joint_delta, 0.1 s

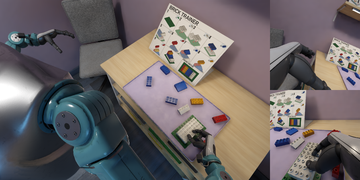R joints -44 49 26 69 -33 48 131, 234 -554 42, 32 66 -68, 90 -44 -1, 9, tips 18 29 123, 16 63 124, 7 44 67. L joints -14 33 17 119 95 -53 13, 386 232 220, 5 -91 -41, -100 -2 -8, 96, tips 15 12 123, 21 -106 124, 4 -106 125. Torso joints 357. Base. Camera 22 -382 748, 41 24 -88, 41 -91 -5

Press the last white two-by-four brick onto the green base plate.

R508498495491500504495519t495485503i499509502m500500504 L501500499501498501503500 B500500500
